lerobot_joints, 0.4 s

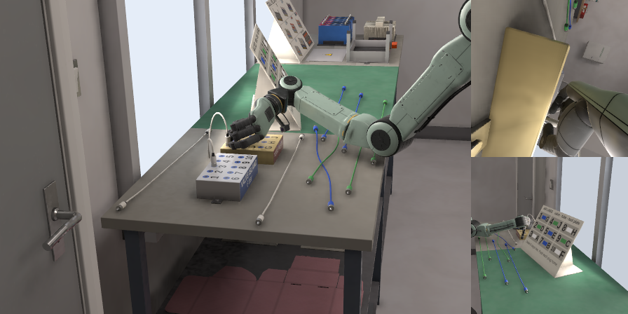R joints 29 31 78 74 -94 -148, 733 -84 50, 87 34 -37, -36 93 2, 10, tips 22 37 129, 24 79 131, 8 53 84, -13 50 75. Torso joints 574. Base. Camera 274 1637 673, 23 -91 -35, -97 -23 -4
{"j1.pos": 28.5, "j2.pos": 30.7, "j3.pos": 77.8, "j4.pos": 74.1, "j5.pos": -94.1, "j6.pos": -147.6, "grip.pos": 9, "thumb_x.pos": 22.0, "thumb_y.pos": 36.6, "thumb_z.pos": 128.9, "index_x.pos": 24.3, "index_y.pos": 79.0, "index_z.pos": 130.5, "middle_x.pos": 8.2, "middle_y.pos": 53.2, "middle_z.pos": 83.9, "ring_x.pos": -13.4, "ring_y.pos": 49.9, "ring_z.pos": 74.5, "t1.pos": 573.7, "forward.pos": 0.0, "left.pos": 0.0, "turn_left.pos": 0.0}

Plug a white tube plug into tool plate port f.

{"j1.pos": 28.7, "j2.pos": 30.7, "j3.pos": 78.0, "j4.pos": 74.2, "j5.pos": -94.3, "j6.pos": -147.5, "grip.pos": 8, "thumb_x.pos": 22.1, "thumb_y.pos": 35.7, "thumb_z.pos": 128.9, "index_x.pos": 23.0, "index_y.pos": 76.2, "index_z.pos": 130.7, "middle_x.pos": 7.7, "middle_y.pos": 52.6, "middle_z.pos": 89.7, "ring_x.pos": -13.4, "ring_y.pos": 47.9, "ring_z.pos": 79.5, "t1.pos": 573.8, "forward.pos": 0.0, "left.pos": 0.0, "turn_left.pos": 0.0}
